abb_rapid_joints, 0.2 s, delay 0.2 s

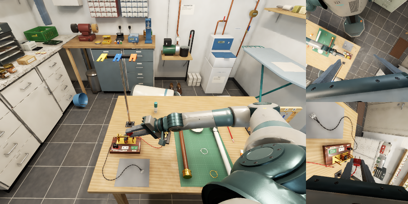R joints 31 65 -61 123 -146 24 -70, 564 -210 156, 61 60 -51, 29 43 85, 29. L joints 151 13 -108 84 -32 98 -115, 443 14 712, 0 0 -100, 0 100 0, 128. Torso joints 796. Camera 124 -51 751, 63 -43 -65, -57 -82 0
T_ROB_R: MoveAbsJ [30.7,65.0,-60.5,123.2,-145.6,23.6,-70.1], vmax, fine, tool0;
T_ROB_R: g_MoveTo 28.8;
T_ROB_L: MoveAbsJ [151.2,13.3,-107.6,83.8,-31.7,97.9,-115.1], vmax, fine, tool0;
T_ROB_L: g_MoveTo 128.0;
Set_torso [796.2];

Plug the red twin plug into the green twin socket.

T_ROB_R: MoveAbsJ [41.4,59.9,-65.9,129.0,-140.6,54.6,-71.9], vmax, fine, tool0;
T_ROB_R: g_MoveTo 0.1;
